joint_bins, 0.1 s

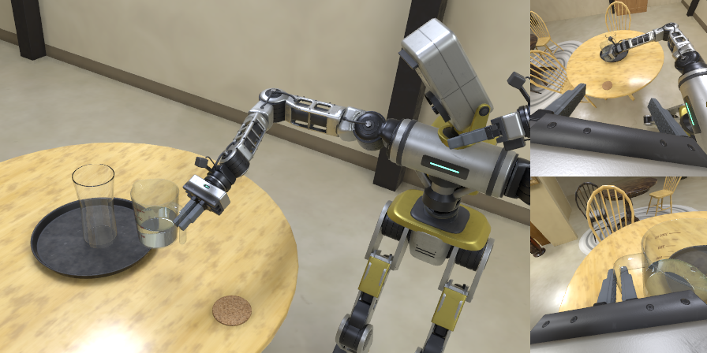R joints 44 89 -52 103 39 -28 -125, 541 -501 974, 89 -15 -43, -16 -99 1, 10. L joints 100 32 -32 106 -66 89 -11, 319 43 1299, 15 -82 -55, -94 4 -33, 110. Torso joints 355. Camera 1405 176 1852, -74 -39 -55, -51 86 7

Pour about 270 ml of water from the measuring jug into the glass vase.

136 111 133 112 123 114 126 0 128 128 128 128 128 128 128 255 128
